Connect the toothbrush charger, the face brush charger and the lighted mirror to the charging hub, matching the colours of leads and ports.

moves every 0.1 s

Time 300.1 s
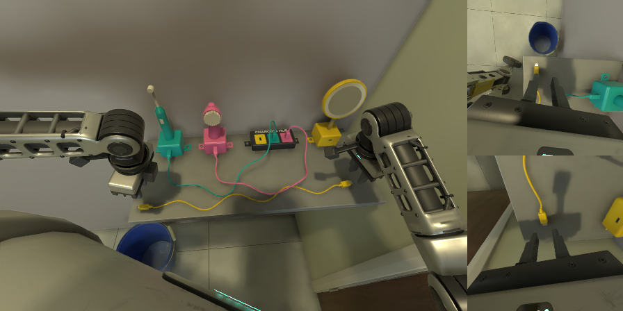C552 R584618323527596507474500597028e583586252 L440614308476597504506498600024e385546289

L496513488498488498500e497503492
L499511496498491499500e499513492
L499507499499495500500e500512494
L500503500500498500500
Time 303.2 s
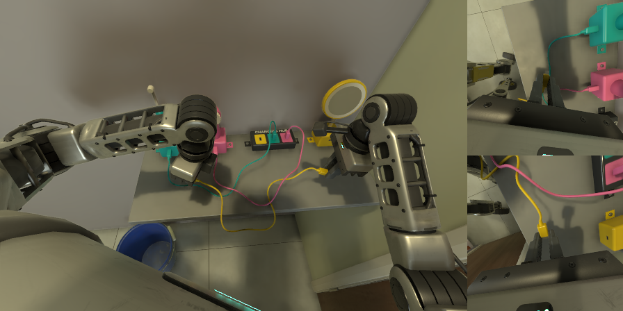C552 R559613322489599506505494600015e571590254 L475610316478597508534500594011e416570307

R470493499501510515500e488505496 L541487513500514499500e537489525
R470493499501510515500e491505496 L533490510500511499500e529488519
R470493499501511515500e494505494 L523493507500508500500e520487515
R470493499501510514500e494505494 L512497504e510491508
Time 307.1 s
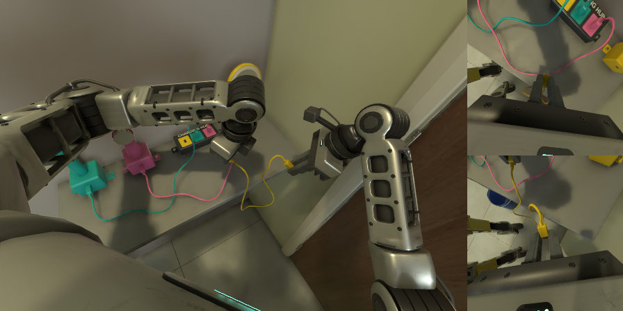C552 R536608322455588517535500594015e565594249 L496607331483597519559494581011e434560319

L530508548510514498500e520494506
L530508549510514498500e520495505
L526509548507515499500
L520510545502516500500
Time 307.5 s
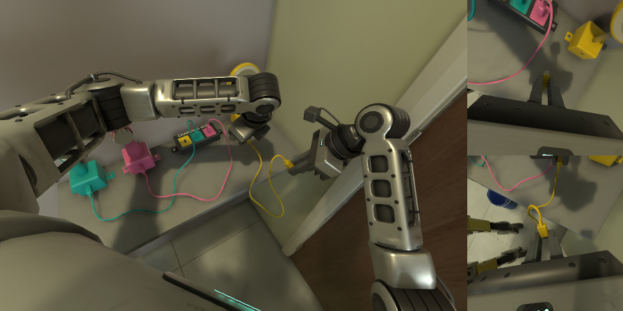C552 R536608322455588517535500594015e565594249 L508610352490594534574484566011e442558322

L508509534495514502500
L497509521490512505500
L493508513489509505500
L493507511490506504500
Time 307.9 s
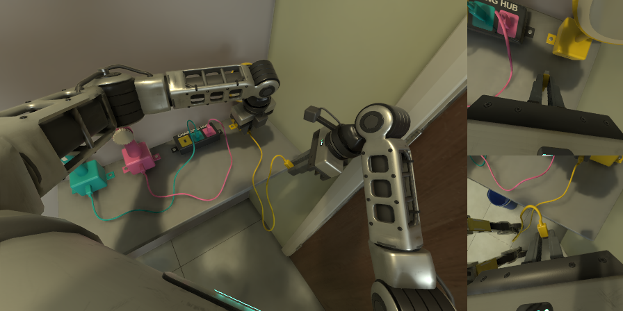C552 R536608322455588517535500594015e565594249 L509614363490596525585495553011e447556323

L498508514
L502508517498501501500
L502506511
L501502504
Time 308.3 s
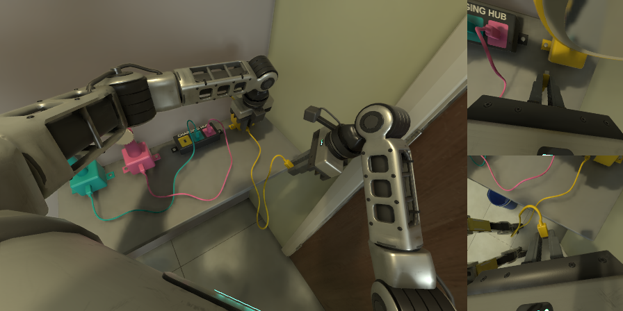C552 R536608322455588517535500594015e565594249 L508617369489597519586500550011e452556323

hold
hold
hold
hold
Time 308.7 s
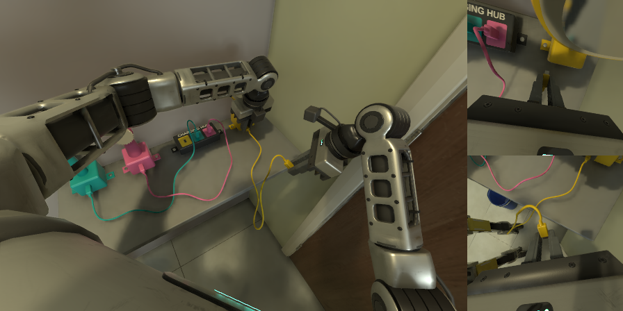C552 R536608322455588517535500594015e565594249 L509618369489597520586500550011e452556323

hold
hold
L508505508
L514509515
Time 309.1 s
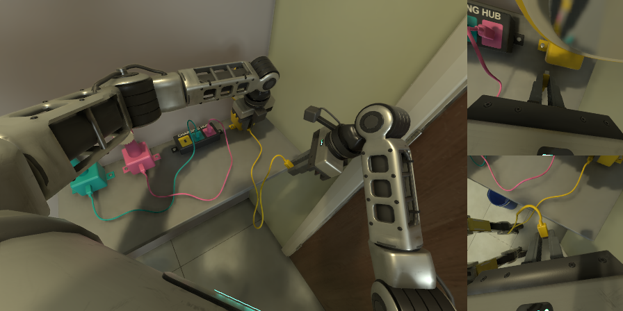C552 R536608322455588517535500594015e565594250 L510618370489597519586500550011e455556322

L514509516
L508506515500501500500
L502503511
L499501506500500500500
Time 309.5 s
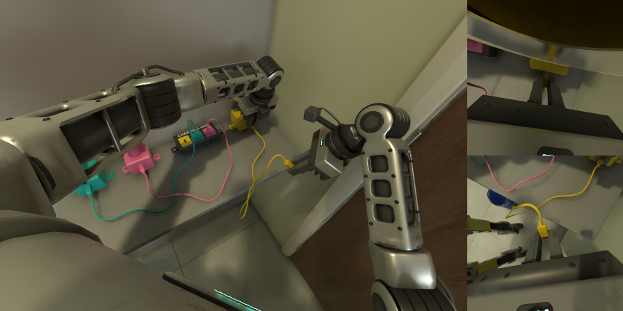C552 R536608322455588517535500594015e565594249 L513622376489598519587500550011e464555321

L497500503
L496499503
L498499505
L499499507
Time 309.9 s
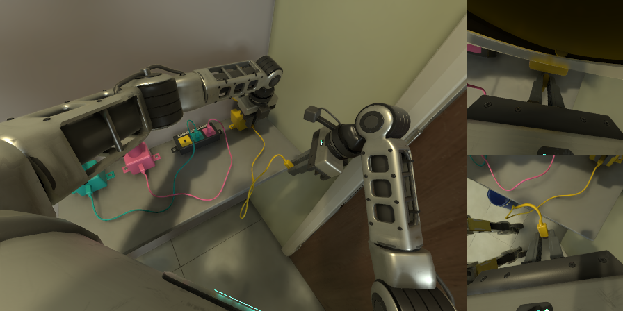C552 R536608322455588517535500594015e565594250 L513622377489598518587501550011e465555321

L497499508
L495499508
L494499509
L494500510
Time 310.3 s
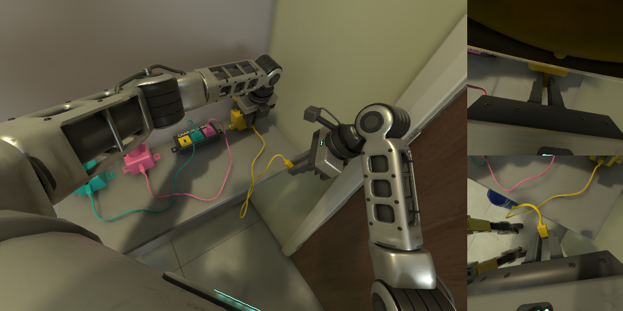C552 R536608322455587517535500594015e565594250 L513622377490598517587501550011e465555321

hold
hold
L494501506
L495501503
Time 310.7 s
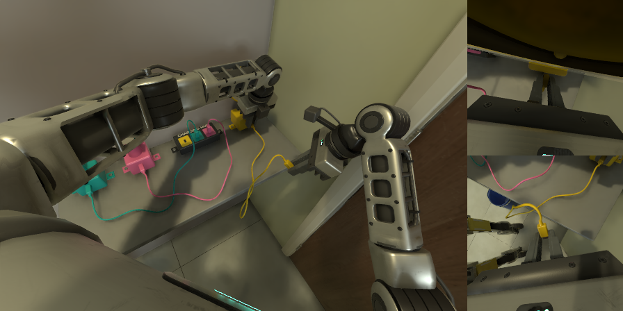C552 R536608322455587517535500594015e564594250 L513622377490598518587500549011e465555321

L497500504
L498500507
L495500511
L491500515
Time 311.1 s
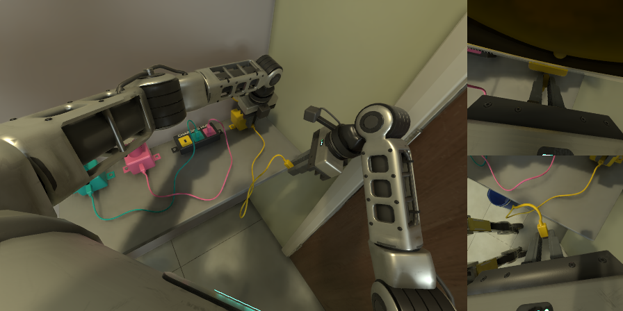C552 R536608322455587517535500594015e565595250 L513622377489598516587501550011e466555321

L490500516
hold
hold
L496501506
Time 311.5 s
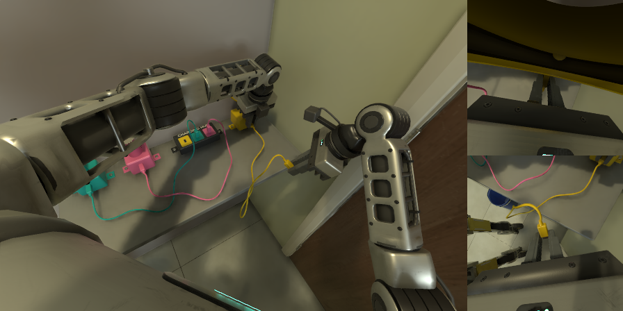C552 R536608322455587517535500594015e565595250 L513622377490598515587501550011e467555321

L501501498
L502500496
L501500496
L501500496
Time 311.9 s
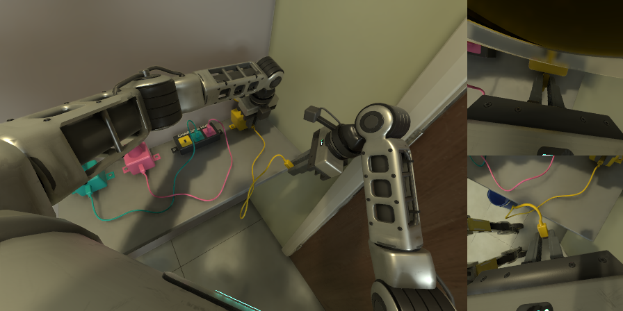C552 R536608322455588517535500594015e565594249 L513622376489597520587500550011e464556321

hold
hold
L498500502
L495500508
L492500513
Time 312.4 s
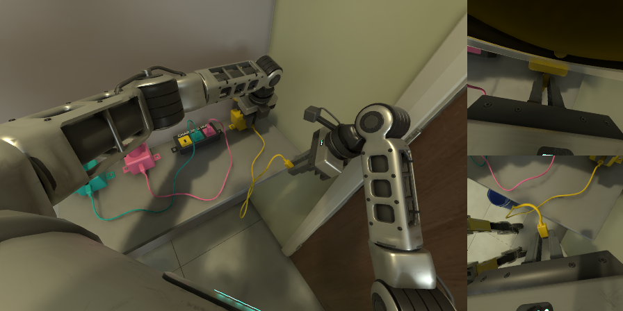C552 R536608322455587517535500594015e565594250 L513622377489598517587501550011e465556321

L490500516
L489500518
L489500520
hold
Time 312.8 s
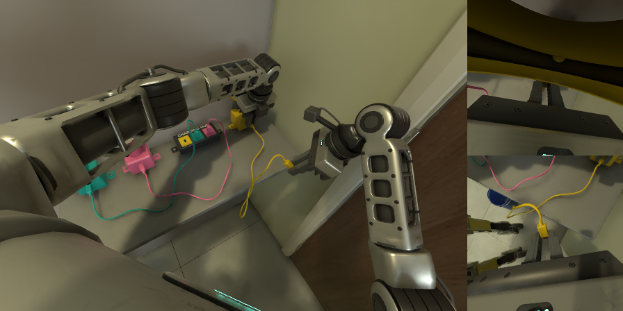C552 R536607322455587517535500594015e564595250 L513622378490598514587502549011e467555321

L489501520
hold
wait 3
L489500519
hold
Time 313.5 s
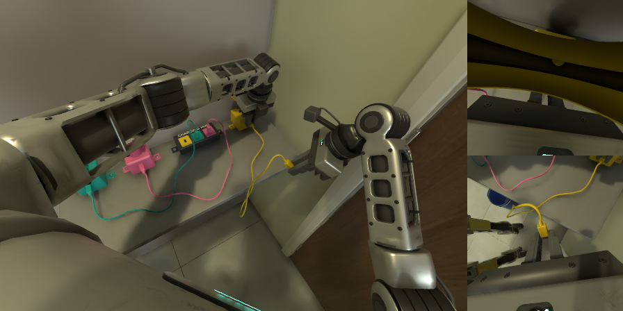C552 R536607322455587517535500594015e564595250 L513622378490598514587502550011e467555321

L489500520
hold
hold
L493500512
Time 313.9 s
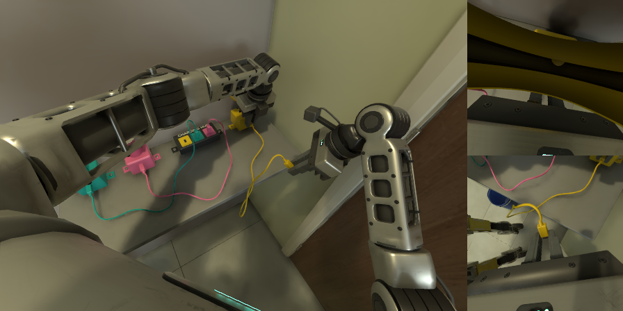C552 R536607322455587517535500594015e564595250 L513622379490598515587502550011e468555321

L497500505
L500500501
L501500499
L501500498
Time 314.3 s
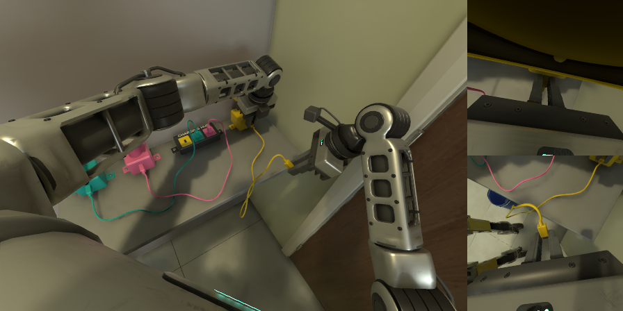C552 R536608322455588517535500594015e565594249 L513622377489598519587500550011e465556321

hold
hold
L501500498499500500516
hold
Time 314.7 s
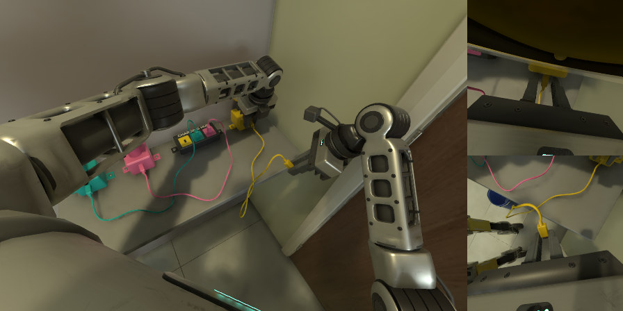C552 R536608322455588517535500594015e565594249 L513622377488598519587501550027e465556321

hold
hold
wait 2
L503489495501502498500
L507478490502504496500e478494506
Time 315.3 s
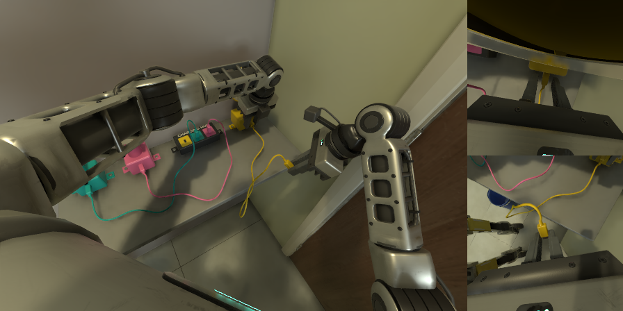C552 R536608322455588517535500594015e565594249 L514620376490598519587499549027e463556321

L508477486504507492500e466495506
L507482482505510488500
L503487479505512487500
L500489478506512487500
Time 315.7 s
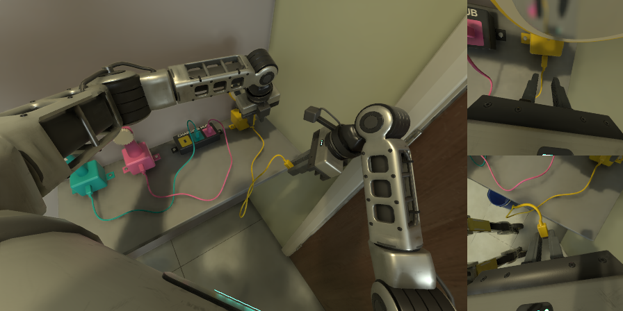C552 R536608322455588517535500594015e565594249 L516612369508596527592483536027e447556323

L498492477506512487500
L497493477506512486505
L496493476505512486500
R499500501 L495493475505513487500
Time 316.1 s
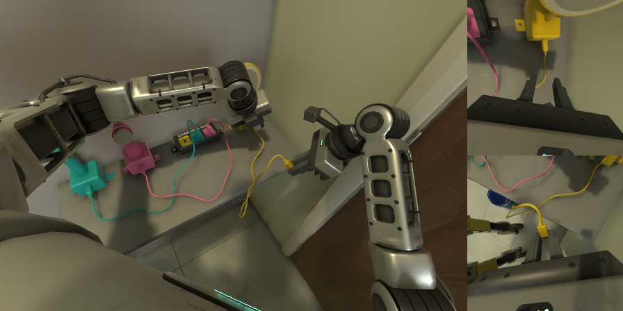C552 R536608322455588517535500594015e565594249 L515608359532589532591462517032e429559319

R493500507e503496506 L494493475506513487500
R486500515e504492513 L494494475506512487500
R480501524e497489519 L494494476506512487500
R476502529 L495494476506512487500
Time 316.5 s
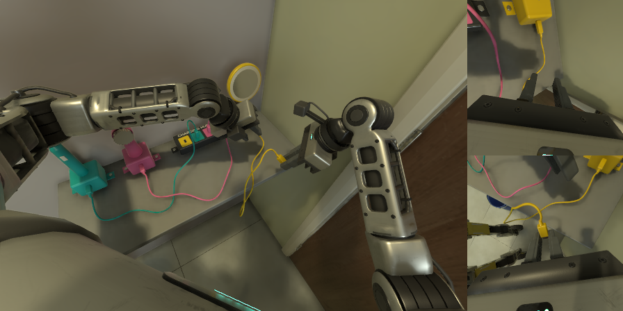C552 R531608328455588516534500594015e565592254 L513605348554578532583444496032e413560311

R474502531 L494494476505512487500
R475501529 L494494477505511487500
R480501523 L495494481504509490500
R486501517 L498496483503507493500
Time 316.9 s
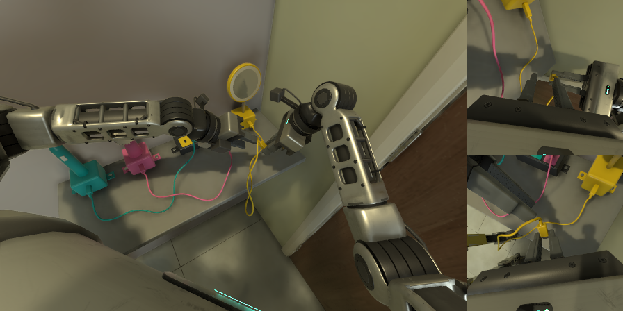C552 R521609339455588516534500594015e558585264 L510603339571564528570432479032e402558304

R492501509 L500498491501504496500
hold
R500500501 L500500501500500500500
L500500500
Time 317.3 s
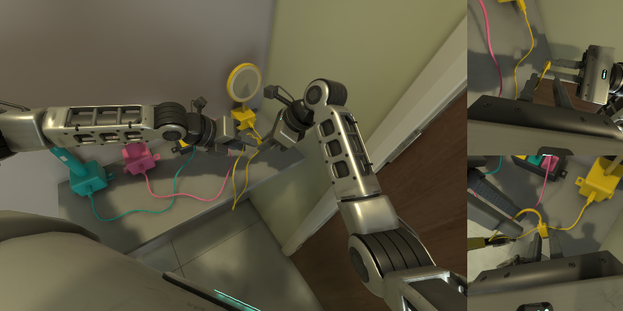C552 R518609342455588517535500594015e557584265 L510602336575561526567429476032e400557303

hold
hold
L504502506500500500496
L508503512500500499500
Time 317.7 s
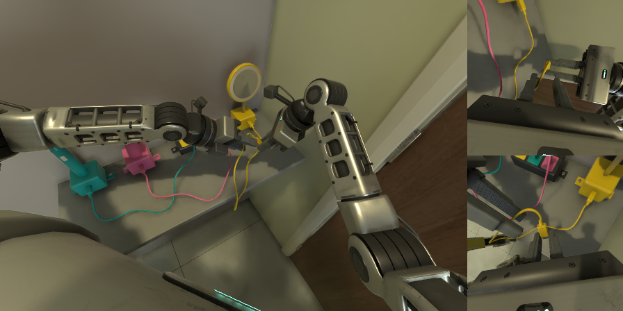C552 R518609342455588517535500594015e557584266 L510602337574561526567429476028e401558303

L510504514e511501509
L510504514
L510505511
L509506507
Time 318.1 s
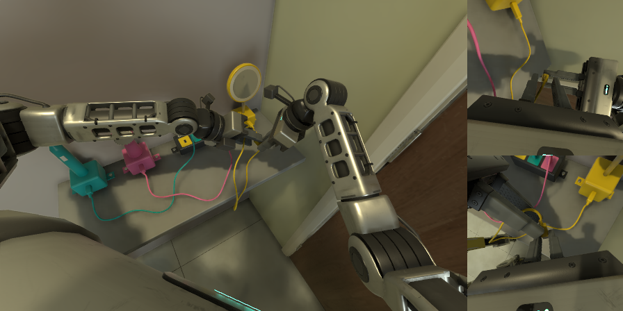C552 R518609342455588517535500594015e557584265 L515604343575561526566429476028e406559307

L505504503
L502501501
hold
L500500500500500500472
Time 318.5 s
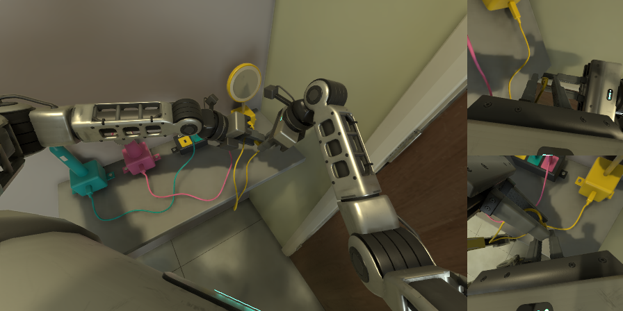C552 R518609342455588517535500594015e557584266 L516605344575561526566429476028e407560307

hold
hold
hold
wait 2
R500500500500500500517
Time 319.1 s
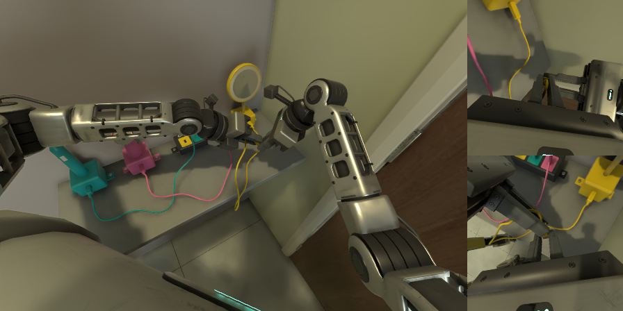C552 R518609342455588517535500594016e557584265 L516605344575561526566429476010e407560307

hold
hold
hold
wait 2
R506489498 L492498503499494506500
